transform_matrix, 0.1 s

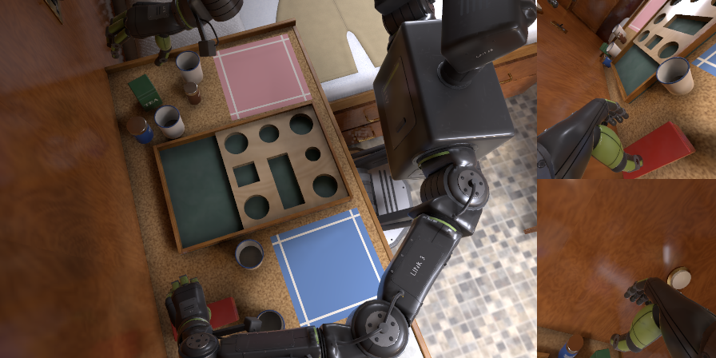R 654 -106 332, 49 3 -87, 87 -1 49, 68, tips 15 5 124, 21 88 126, 4 89 125, -12 89 122, -27 91 109. L 585 389 106, 12 9 -99, -28 96 5, 69, tips 15 -5 125, 21 -89 126, 4 -89 125, -12 -90 122, -27 -92 108. Base. Camera 428 395 969, -3 -32 -95, -100 9 0
right matrix: -0.008 0.874 0.486 0.654 0.999 -0.008 0.031 -0.106 0.031 0.486 -0.873 0.332; gripper: 0.068; thumb: 0.015 0.005 0.124; index: 0.021 0.088 0.126; middle: 0.004 0.089 0.125; ring: -0.012 0.089 0.122; little: -0.027 0.091 0.109
left matrix: -0.951 -0.283 0.124 0.585 -0.273 0.958 0.093 0.389 -0.144 0.054 -0.988 0.106; gripper: 0.069; thumb: 0.015 -0.005 0.125; index: 0.021 -0.089 0.126; middle: 0.004 -0.089 0.125; ring: -0.012 -0.090 0.122; little: -0.027 -0.092 0.108
base: 0.000 0.000 0.000

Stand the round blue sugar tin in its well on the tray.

right matrix: 0.117 0.916 0.385 0.680 0.993 -0.121 -0.014 -0.101 0.033 0.383 -0.923 0.312; index: 0.021 0.089 0.126
left matrix: -0.973 -0.232 0.015 0.582 -0.229 0.968 0.107 0.415 -0.040 0.100 -0.994 0.092; gripper: 0.070; thumb: 0.015 -0.004 0.125; index: 0.021 -0.090 0.126; little: -0.027 -0.092 0.109
